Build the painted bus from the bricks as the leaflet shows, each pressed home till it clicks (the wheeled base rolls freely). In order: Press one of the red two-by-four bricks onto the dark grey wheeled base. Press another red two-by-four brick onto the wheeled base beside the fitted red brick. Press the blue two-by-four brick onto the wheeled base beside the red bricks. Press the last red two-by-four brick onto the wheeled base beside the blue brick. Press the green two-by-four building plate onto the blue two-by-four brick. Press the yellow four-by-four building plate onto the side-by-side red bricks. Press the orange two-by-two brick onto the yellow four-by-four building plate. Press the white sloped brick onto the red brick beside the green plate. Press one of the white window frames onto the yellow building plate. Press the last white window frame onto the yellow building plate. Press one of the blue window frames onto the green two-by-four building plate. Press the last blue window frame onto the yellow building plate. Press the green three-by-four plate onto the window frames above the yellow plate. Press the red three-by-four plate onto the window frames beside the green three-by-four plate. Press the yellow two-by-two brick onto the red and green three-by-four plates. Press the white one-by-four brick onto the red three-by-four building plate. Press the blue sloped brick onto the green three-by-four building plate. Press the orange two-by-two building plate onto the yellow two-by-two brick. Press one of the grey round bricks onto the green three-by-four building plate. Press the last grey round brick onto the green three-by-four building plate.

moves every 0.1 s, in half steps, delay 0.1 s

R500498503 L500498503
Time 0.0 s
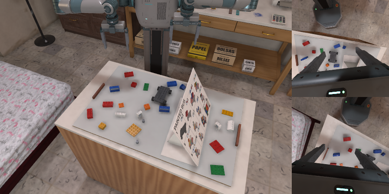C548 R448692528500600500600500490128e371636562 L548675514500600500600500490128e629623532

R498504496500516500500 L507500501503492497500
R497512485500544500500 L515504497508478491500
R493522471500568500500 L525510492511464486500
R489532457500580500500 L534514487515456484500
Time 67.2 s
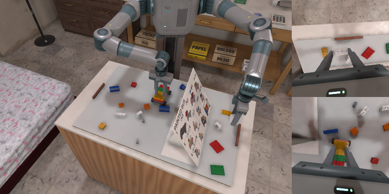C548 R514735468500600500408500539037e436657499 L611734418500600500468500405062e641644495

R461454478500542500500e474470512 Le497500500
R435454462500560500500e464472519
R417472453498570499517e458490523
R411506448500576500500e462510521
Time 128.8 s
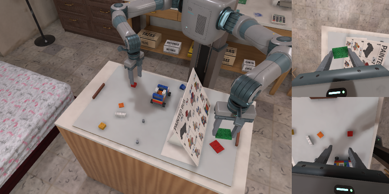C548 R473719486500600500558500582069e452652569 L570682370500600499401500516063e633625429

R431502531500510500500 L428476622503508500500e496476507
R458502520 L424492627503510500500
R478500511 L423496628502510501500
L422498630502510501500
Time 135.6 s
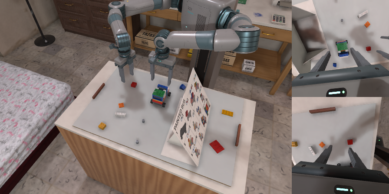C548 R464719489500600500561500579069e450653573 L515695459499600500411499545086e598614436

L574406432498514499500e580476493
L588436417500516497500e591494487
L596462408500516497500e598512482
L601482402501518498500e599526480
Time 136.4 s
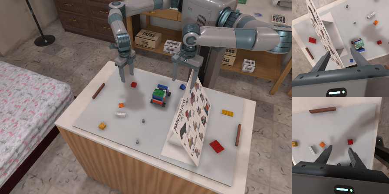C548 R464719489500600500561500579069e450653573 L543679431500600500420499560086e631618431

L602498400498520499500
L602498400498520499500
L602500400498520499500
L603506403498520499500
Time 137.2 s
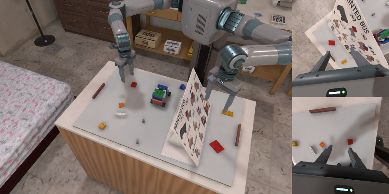C548 R465719489500600500561500579069e450653574 L575684399500600500436500577086e654630431

L553614451498516499500
L539628465500516500500
L530634473500514500500
L522638482499514502500e507544495
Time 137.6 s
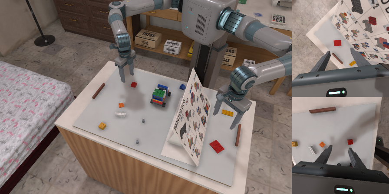C548 R464719489500600500561500579069e450653574 L583703390500600501443499582086e658639431

L516638487497512500500
L511634493497510500500
L507626498499508502500
L506606499499506502500
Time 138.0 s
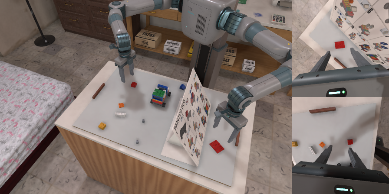C548 R465719489500600500561500579069e450653574 L586725388500600500449500586086e659645430

L503582500
L502550501
hold
hold
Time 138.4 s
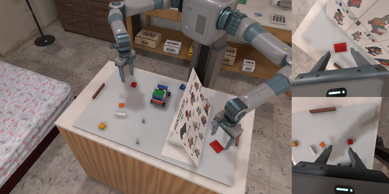C548 R464720489500600500561500579069e450653574 L586738387500600500451500587086e658649429

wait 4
L499496504
hold
hold
hold
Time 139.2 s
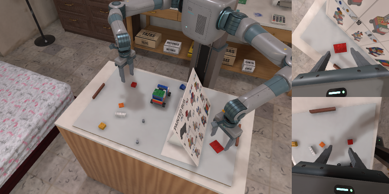C548 R464719489500600500561500579069e450653574 L586739387500600500451500587086e658649430

R479502516500506500500 L502522504
R456508534500514500500 L506546505e482510493
R427514554500526500500 L506560505
R409520567500536500500 L503556505
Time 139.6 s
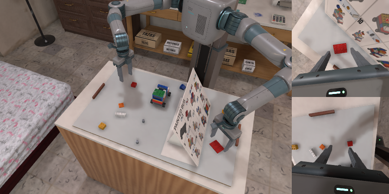C548 R459721493500600500566500575069e448654578 L587745388500600500451500587086e657650429

R395522574500548500500 L502542504
R391522579500554500500 L502526504
R390522581500558500500
R395520577500558500500
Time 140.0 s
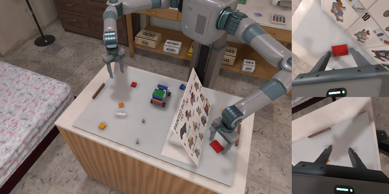C548 R442724505500600500584500554069e443656590 L587750388500600500451500587086e656652429

R423514559500542500500
hold
R483502514500510503500
hold
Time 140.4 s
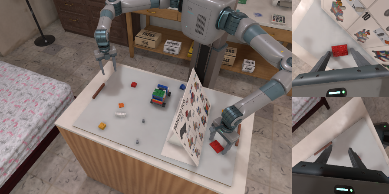C548 R432726512500600500593500537069e441657597 L587750388500600500451500587086e656652429

hold
R500498503500500500500
R496500507500502500500 L500496503500500500460
R471504523500514500500 L500496503500500500460
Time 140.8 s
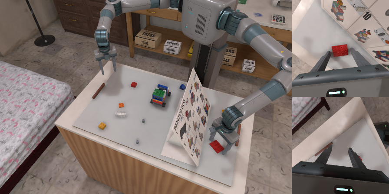C548 R432726512500600500593500537069e441657597 L587751388500600500451500587084e656652429

R446510541500526500500 L500492503500500500460
R435512548500530500500 L500468503500500500490
R440512544498526499500 L499436504500500500490
R462506531500518500500 L499400504500500500490
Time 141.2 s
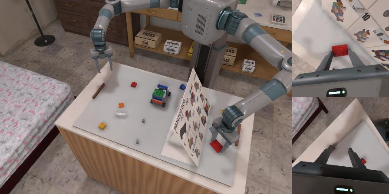C548 R423728518500600500597500523069e440658601 L587747388500600500451500587063e657651429

L499374504
L498358506e506458505
Re501496496 L496352507e503454505
L494348511500502497500e495452503
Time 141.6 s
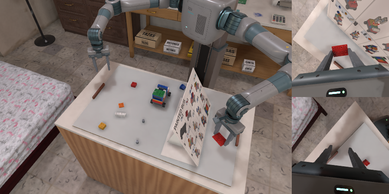C548 R421729519500600500598500519069e440658603 L586726388499600500451500587063e660645431

L493348512e490454502
R500500503 L489350514501504498500e483452502
L486350517e480450502
L479352522500504500500e473446501
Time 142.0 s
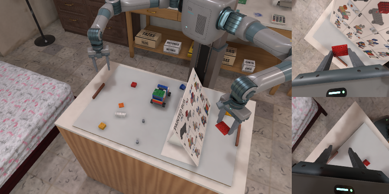C548 R421729519500600500598500519069e440658602 L585702390500600500452500588063e660638431

L474354528
L465358536498504499500
L454368547
L435394563501504498500
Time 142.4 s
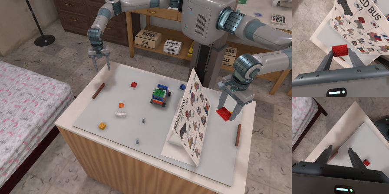C548 R421729519500600501598500519069e440658602 L579680394500600499454500589063e655629432

L417426579501504498500e434448498
L405468590500504500500e433458497
L399498598500504500500e429468496
L396520601502504501500e427478494
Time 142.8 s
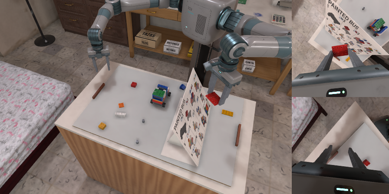C548 R421729519500600501598500519069e440658602 L565672407500600499456501590063e645622432

L395528600502506501500
L393530601
L393532601502506501500
L393532601
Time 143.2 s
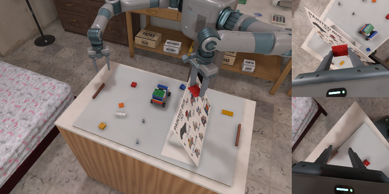C548 R421729519500600501598500519069e440658602 L548676423501600500458501591063e632619431

L393532601502504501500e395484505
L393532601500504503500
L395532600499504502500
L395532600500506500500
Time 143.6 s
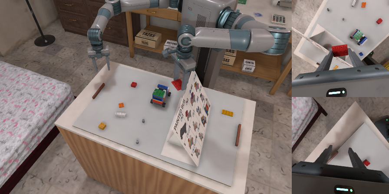C548 R421729519500600500598500519069e440657602 L531682439500600500460500592063e616616432

L396532601
L397534604502504501500e379498528
L401536605500504503500e382500533
L406538609500504503500e384504537
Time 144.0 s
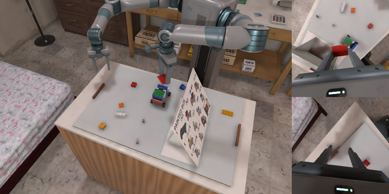C548 R420729519500600500598500519069e440658602 L514688455501600500463501593063e596615436

L412542611500504503500e385510540
L417544613502504501500e386514544
L422550617502504501500
L428552619502504501500
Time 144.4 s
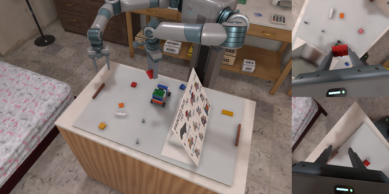C548 R420729520500600500598500519069e440658603 L500695473501600500465500594063e578616443

L434554622499504502500
L441556622499504502500
L445558623
L450560624502502501500
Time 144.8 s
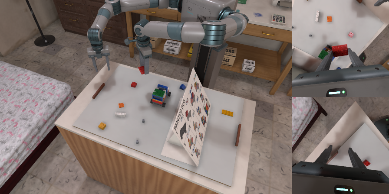C548 R420729520500600500598500519069e440658603 L489704492501600499466501594063e562620452

L450560624502502501500e405534572
L454560620502502501500e412534573
L456556614
L465546596
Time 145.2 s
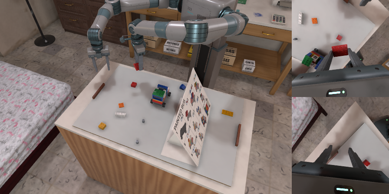C548 R420729520500600500598500519069e440657603 L481714512501600500467501595063e547625464

L473534574
L485520547
L494510523
hold
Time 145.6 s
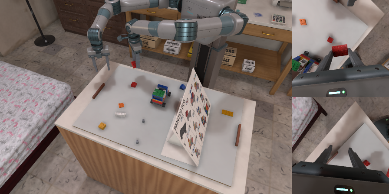C548 R420729520500600500598500519069e440657602 L477719522500600500467500595063e541628471

hold
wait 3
L506498499
L507498498
hold
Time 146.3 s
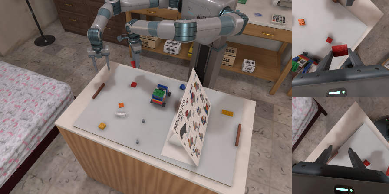C548 R420729520500600500598500519069e440657603 L477719522500600500468500595063e541628471

hold
hold
hold
B500499502
B500496509
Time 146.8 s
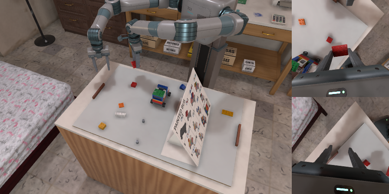C548 R420729520500600500598500519069e440657602 L477719522500600500467500595063e541628470

B500490520
B500485531
B500480541
B501476550
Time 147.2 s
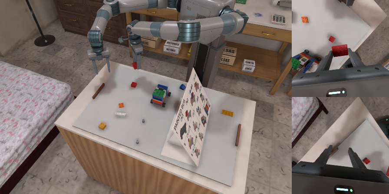C548 R423729510500600500597500526069e435658593 L479719516500600500461500592063e548628470

B501472558
B502469565
B502467570
B502465574
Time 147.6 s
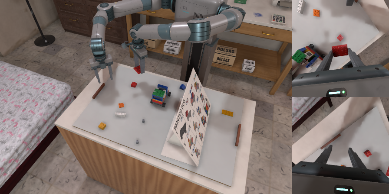C548 R431729488500600500590500544069e428658570 L485719504500600500444500583063e562628472

B502464577
B502464578
B502464576
B502465573
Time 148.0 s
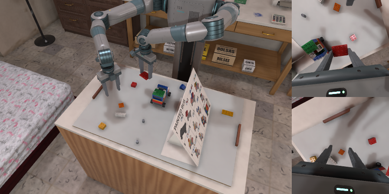C548 R447729462500600500577500563069e425658541 L496719491500600500426500568063e579628477

B502467569
B502470564
B501474557
B501478548
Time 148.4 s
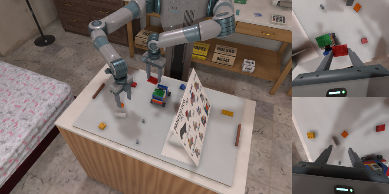C548 R466729443500600500563500578069e428657517 L508719482500600500414500551063e591628485

B500482539
L503498503 B500486529
R500498503498500499500 B500491518
hold
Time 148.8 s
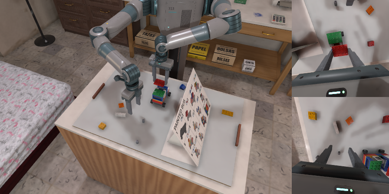C548 R477729435500600500554500584069e431657506 L515719478500600500409500541063e597628489

hold
hold
R505496504
hold
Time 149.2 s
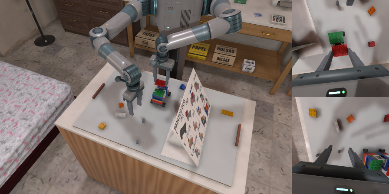C548 R478729435500600500553500585069e431658506 L516719478500600500409500541063e597628489

hold
hold
hold
hold
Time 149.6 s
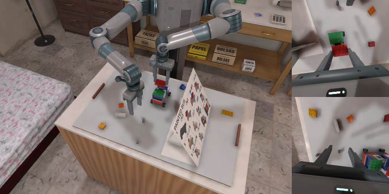C548 R478729435500600500553500585069e431658506 L515719478500600500409500541063e596628489

R480502496500500500485 L512502495
R453506488 L519506490500498500500
R420514478 L519516490
R399518472 L511522493
R385520467 L506518499
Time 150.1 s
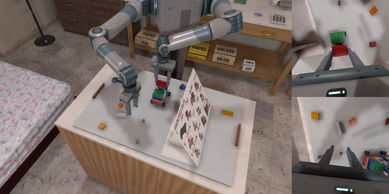C548 R470731433500600500553500585054e428659508 L518721476500600500408500540063e598629489

R377520467499498502500
R376520465
R377520467
R383520469
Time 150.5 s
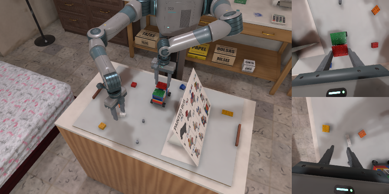C548 R450734427501600500553499585054e427661509 L518723476500600500408500540063e598630488

R394518472
R411514476
R431510483
R459504490
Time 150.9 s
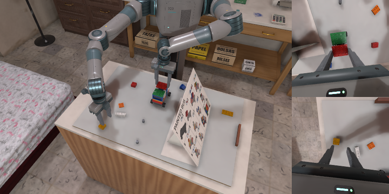C548 R433738422501600500552499585054e430663507 L518723476500600500408500540063e598630488

R480500496
hold
hold
hold
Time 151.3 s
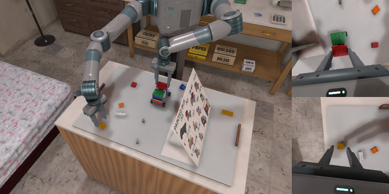C548 R429738421500600500552500585054e431663506 L518723476500600500408500540063e598630488

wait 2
R505496504
R506496505
R507496504
hold
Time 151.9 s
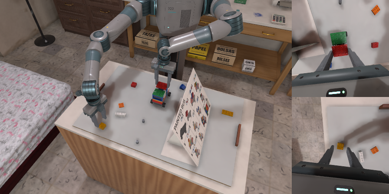C548 R429738421500600500552500585054e431663506 L518723476500600500408500540063e598630488

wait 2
R502496504
hold
R502498504 L502500501
R502518504 L502508501
R502542504 L501516498499502502500
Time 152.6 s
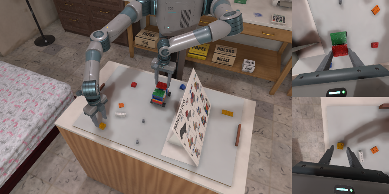C548 R429738421500600500552500585054e431663506 L518723476500600500408500540063e598630488

R502552504500502500500 L501516498
R502546504 L501510498
R500528503 L500504500
R502516504 L502504501
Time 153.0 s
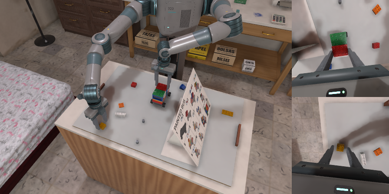C548 R429746420500600500553500585054e433667506 L518725475500600500409500541063e598632488

R502506504 L499504504
R503502505500500500460 L498504506
R503500503500500500460 L499506504
R503498503500500500467 L500508503
